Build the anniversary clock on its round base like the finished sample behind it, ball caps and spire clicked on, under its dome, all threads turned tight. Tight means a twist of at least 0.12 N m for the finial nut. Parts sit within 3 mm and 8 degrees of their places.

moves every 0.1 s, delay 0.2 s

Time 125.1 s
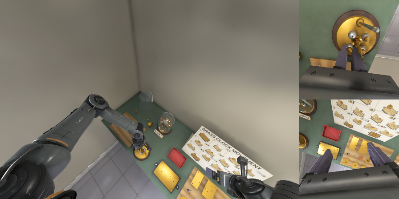C554 R584658250506597525597500477094e618574173 L481729297501600500429501430017e431607319

L500465501
L499461500500500500509
L495460505500497500500
L487465511499495500500
L473480523499492501500
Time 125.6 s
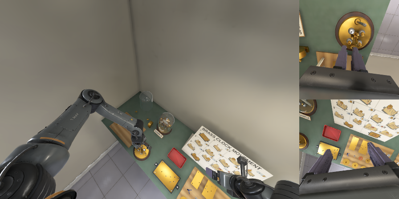C554 R584658250506597525597500477094e618574173 L481715297501600500429501430017e426599322

L459497534500489501500
L452507539500488500500
L452511539500489500500e461491490
L454514539500490500500e471492491
L455515539500490500500e474496490
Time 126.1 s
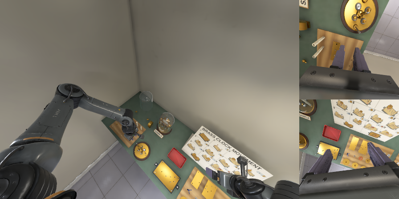C554 R584658250506597525597500477094e618574173 L467706309501600500439500421026e406591321

L454516538500490500500e478500490
L454518537500490500500e486502493
L455520538501490501500e492504495
L456521537501490501500
L459524535500490500500
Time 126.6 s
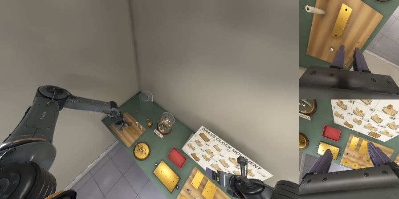C554 R584658250506597525597500477094e618574173 L440715332501600499458500409026e393589317

L463527531500490500500
L476525520501492500500
L489521509501495500500
L497512503
L500504501
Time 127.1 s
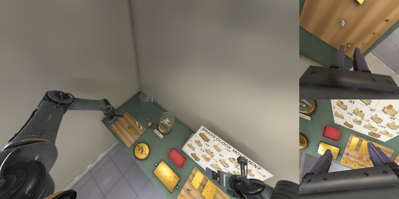C554 R584658250506597525597500477094e618574173 L419728349500600500475500403026e395596315

hold
hold
L500510498
L499520498
L501520497
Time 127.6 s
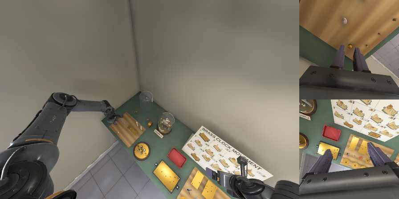C554 R584658250506597525597500477094e618574173 L419732350500600500477500403026e397599315

L501513499
L500507501
hold
L500500500500500501500
L499500500500500501474
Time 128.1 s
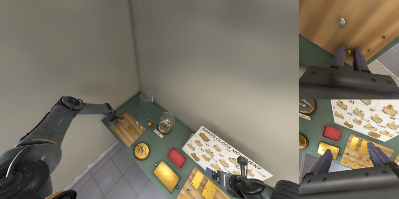C554 R584658250506597525597500477094e618574173 L419740350500600500476500403026e402605315

hold
hold
hold
hold
hold
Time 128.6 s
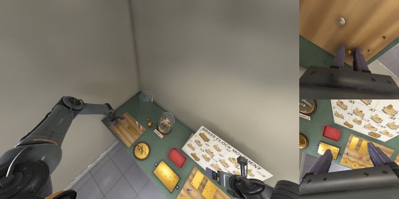C554 R584658250506597525597500477094e618574173 L418740350499600500476500403024e402605315

hold
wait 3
L503489498
L508477493500499500500
L520470484500497500500
L532470473500496500500
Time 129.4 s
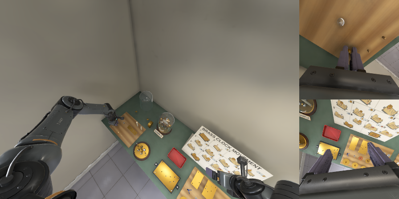C554 R584658250506597525597500477094e618574173 L419738349499600500476500403011e401603315

L541471467500496499500
L543473465499496499500
L544475464499496500500
L545477463500496500500e509495506
L545479462500496500500e516498508
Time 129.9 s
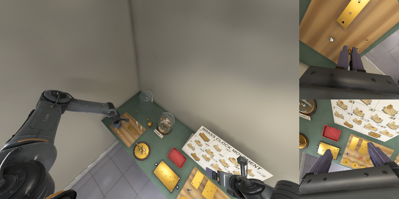C554 R584658250506597525597500477094e618574173 L436722335500600500483500401011e394593315

L545480462499496500500e521501509
L546482462499496500500
L546484462500496500500
L546487461500496500500
L546490461499496500500
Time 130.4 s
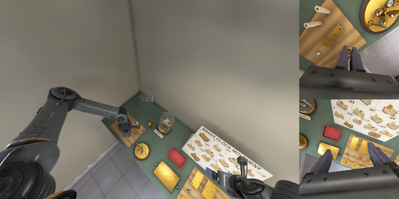C554 R584658250506597525597500477094e618574173 L460710314500600500491500400011e403593319

L547498461499496500500
L544507464500495500500e551519499
L529521475e537519495
L512532489500498499500
L502533497
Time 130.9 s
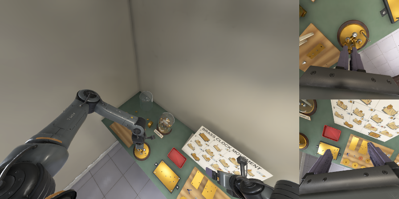C554 R584658250506597525597500477094e618574173 L485708293500600500499500400011e427602321

L500528500
L500522501
L499517501
L500509501
hold
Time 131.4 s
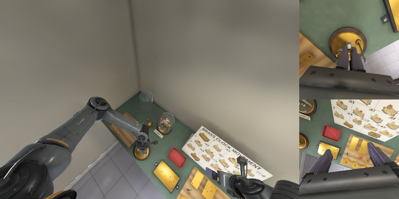C554 R584658250506597525597500477094e618574173 L489723290501600500501500400011e433611317

L500500500
hold
hold
L500504500
L499507499500500499500
L499508499
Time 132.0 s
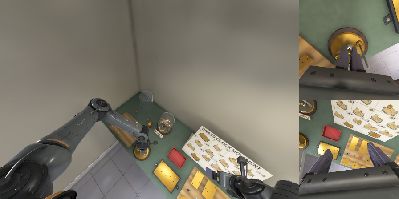C554 R584658250506597525597500477094e618574173 L489726290501600500501500400011e433612317

L499508500
L501508500
L500508500
hold
hold
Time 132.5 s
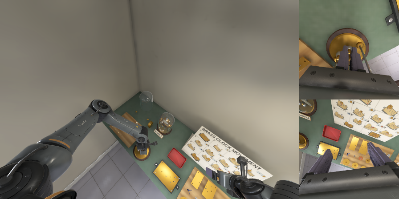C554 R584658251506597525597500477094e618574173 L489729290502600500501500400011e433614316

L499501499
L499496499
L499495499
hold
hold
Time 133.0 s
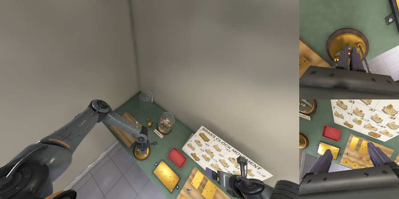C554 R584658250506597525597500477094e618574173 L488729290502600500501500400011e433613316

hold
L500501500
L500503500500500500510
L500502500500500500506
hold
hold
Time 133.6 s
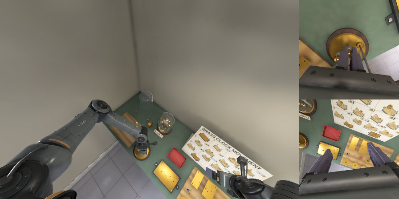C554 R584658250506597525597500477094e618574173 L489729290502600500501500400011e433614316

L500500500
hold
hold
hold
L500488500
L499474500
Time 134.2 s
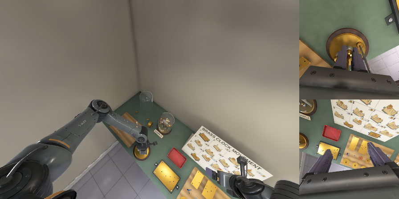C554 R584658250506597525597500477094e618574173 L489729290502600500501500400017e433614316

L499463501
L499459502500500500509
L498458509500501500500
L496460520500502501500
L493471538500503501500
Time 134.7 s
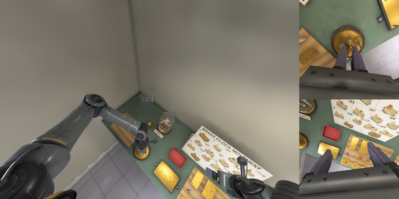C554 R584658250506597525597500477094e618574173 L488714290502600500500500400017e429607319

L490484554500503501500e482475507
L488495562500503501500
L489501563500504501500
L490509560500504501500
L490516554500504501500
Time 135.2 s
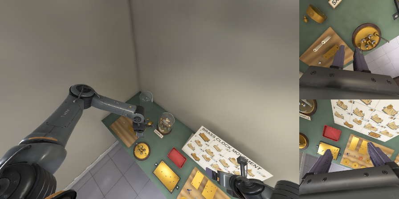C554 R584658250506597525597500477094e618574173 L483701316501600500495500400026e421594324

L493520535500503500500
L497521517
L499514505
L500505501
hold
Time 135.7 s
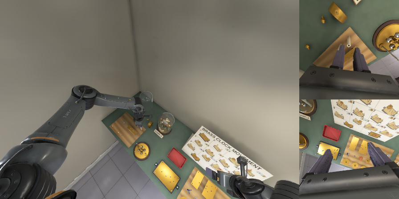C554 R584658250506597525597500477094e618574173 L480711336500600499490499401026e423595323

L500500499
hold
hold
L500509500
L500519500
L500524498
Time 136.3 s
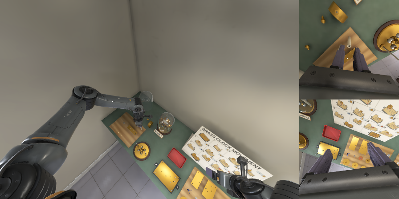C554 R584658250506597525597500477094e618574173 L480711336500600500490500401026e423596323

L500523500
L500520500
L500516500
L500512500
L500509500
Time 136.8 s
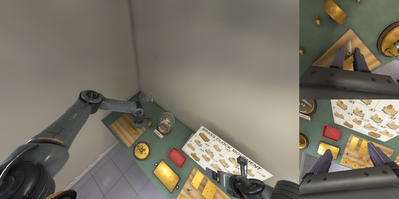C554 R584658250506597525597500477094e618574173 L480722336500600500490500401026e427602321

L500506500
hold
hold
L500499500500501500474
hold
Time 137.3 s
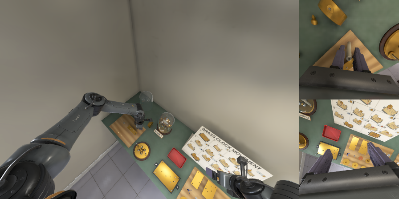C554 R584658250506597525597500477094e618574173 L480727336500600500490500401026e429605320

hold
hold
hold
hold
hold
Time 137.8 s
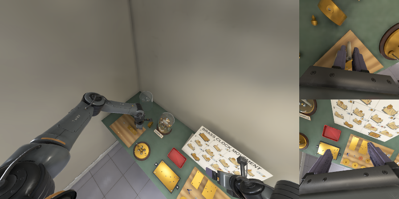C554 R584658250506597525597500477094e618574173 L480726336500600500489500401013e429605320

hold
L500491500
L500481500
L500473500
L500470497
L498465487
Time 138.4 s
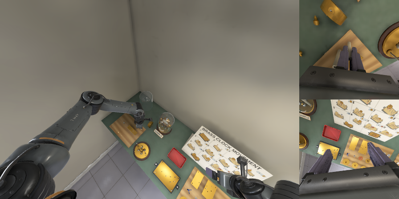C554 R584658250506597525597500477094e618574173 L480722336500600500489500401011e427602321

L496461475
L495462464
L494465457e481484501
L493469453500499500500e485485501
L493474452
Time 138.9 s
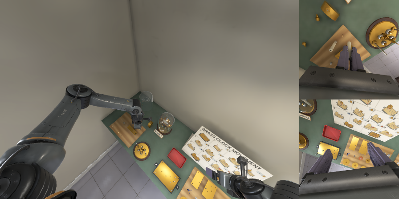C554 R584658250506597525597500477094e618574173 L479703326500600500489500401010e417592323

L493483452499500500500
L494492457
L496504472
L499512489
L500510498
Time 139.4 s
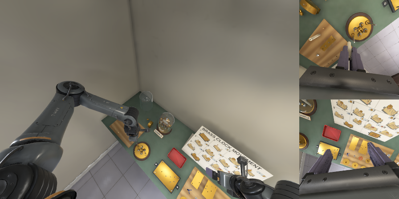C554 R584658250506597525597500477094e618574173 L475691301501600500489500401010e412589323

L500504500
hold
hold
hold
L500503500
L499506499500500499500
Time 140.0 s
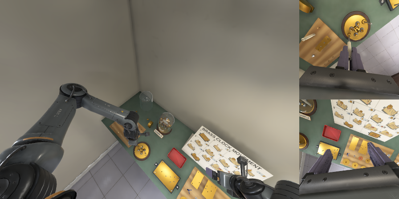C554 R584658250506597525597500477094e618574173 L474694298501600500489500401010e413591323

L499508499
L499507500
L501504500
hold
L500500500
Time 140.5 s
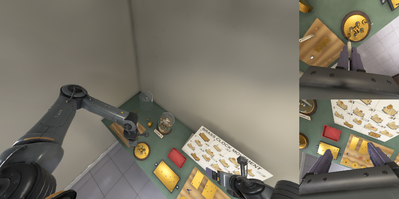C554 R584658250506597525597500477094e618574173 L474697298502600500489500401010e412593322

hold
L500502500
L500513500
L500524500
L500530500
L500532500
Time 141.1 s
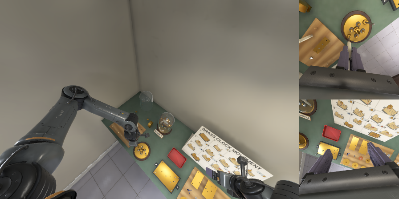C554 R584658250506597525597500477094e618574173 L474702298502600500489500401010e413594322

L500532500
L500530500
L500524500
L500516500
L500507500
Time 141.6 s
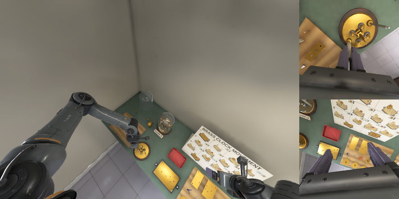C554 R584658250506597525597500477094e618574173 L474718298501600500489500401010e416603320

hold
L500501500
hold
L500501500500500500510
hold
hold
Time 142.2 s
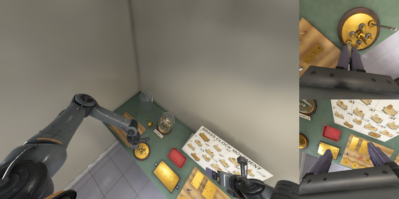C554 R584658250506597525597500477094e618574173 L474721298502600500489500401010e417605319

hold
hold
hold
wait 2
L500488500e500492503
L500476500500500500505
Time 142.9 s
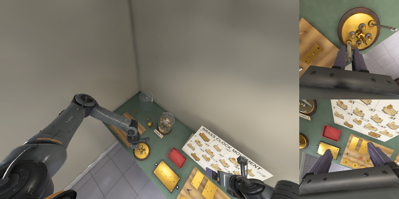C554 R584658250506597525597500477094e618574173 L474721298502600500489500401020e417605319

L499467502
L498464505500501499500
L495469523499502496500
L492477542498503494500
L490486552498504493500
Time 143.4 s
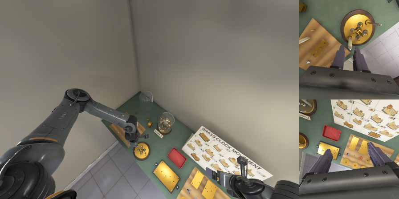C554 R584658250506597525597500477094e618574173 L474707300504600500488500401025e413598321

L490494555499504493500
L490501556499504493500
L491505556499504493500
L492510553499504492500
L494516547499504493500
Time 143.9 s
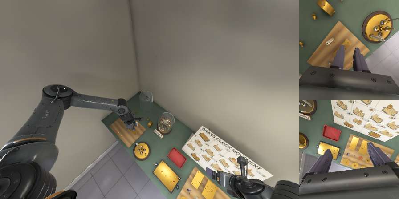C554 R584658250506597525597500477094e618574173 L469702326515599496482499402025e399589319

L498519530500502495500
L503519512500501497500
L502512502
L501504500
hold
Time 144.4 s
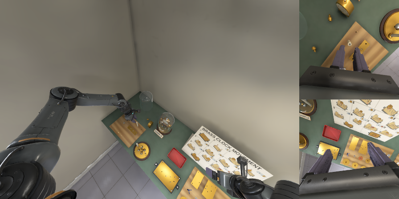C554 R584658250506597525597500477094e618574173 L467711346525597493476499403025e403593319

hold
L503509498e507502502
L505518498
L506523498
L505523498
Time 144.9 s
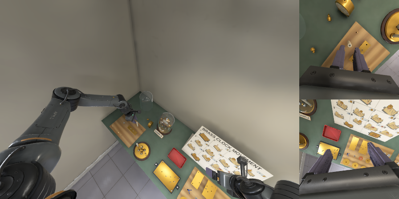C554 R584658250506597525597500477094e618574173 L468714345525597494476500403025e405594320

L504520498
L504515499
L503512499
L503509499
L502505499
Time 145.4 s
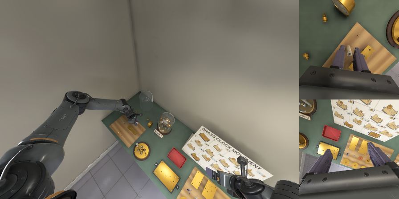C554 R584658250506597525597500477094e618574173 L471724345525597494476500403025e411601319

hold
hold
L500500500500500500474
hold
hold
hold
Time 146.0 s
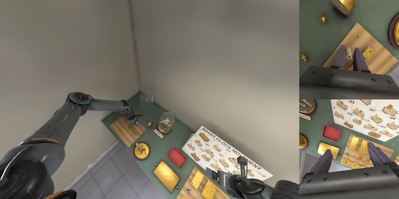C554 R584658250506597525597500477094e618574173 L471726344525597494476500403025e413603319

hold
hold
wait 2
L500489500
L500478500
L501469498500501500500
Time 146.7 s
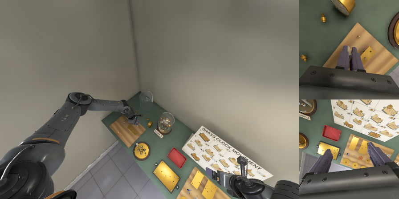C554 R584658250506597525597500477094e618574173 L471726344525597494476500403011e413603319

L503466492
L508464477500503500500
L513466460500506500500
L517470449500506500500
L519473445499506500500
